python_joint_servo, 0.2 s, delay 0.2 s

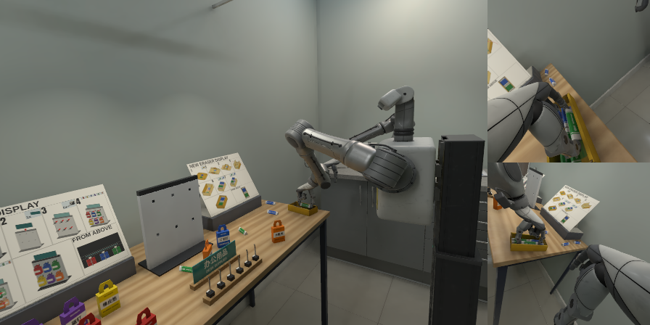R joints 45 114 -63 121 136 -25 -34, 482 -474 126, 5 20 -98, 86 49 15, 61, tips 10 -2 134, 16 104 135, 7 47 80, -11 43 71. L joints 115 3 -117 102 57 -54 130, 532 -227 38, 0 0 -100, -98 20 0, 41, tips 12 -12 134, 17 -91 136, 7 -49 68, -11 -47 60. Torso joints 699. Base. Camera 1 1124 553, 57 -81 -17, -82 -56 -7
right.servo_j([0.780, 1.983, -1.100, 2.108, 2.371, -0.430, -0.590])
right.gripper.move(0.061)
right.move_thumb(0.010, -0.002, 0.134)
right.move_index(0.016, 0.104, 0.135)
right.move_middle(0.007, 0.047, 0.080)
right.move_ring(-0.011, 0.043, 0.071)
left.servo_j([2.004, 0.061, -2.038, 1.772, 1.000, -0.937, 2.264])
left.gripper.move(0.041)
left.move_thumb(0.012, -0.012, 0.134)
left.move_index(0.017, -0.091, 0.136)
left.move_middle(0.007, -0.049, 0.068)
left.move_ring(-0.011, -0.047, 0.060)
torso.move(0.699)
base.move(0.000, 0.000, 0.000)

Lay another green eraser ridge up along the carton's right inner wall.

right.move_index(0.016, 0.104, 0.136)
left.servo_j([1.974, 0.036, -2.070, 1.749, 0.963, -0.927, 2.294])
left.gripper.move(0.026)
left.move_thumb(0.011, -0.022, 0.133)
left.move_index(0.017, -0.080, 0.135)
left.move_ring(-0.012, -0.046, 0.060)
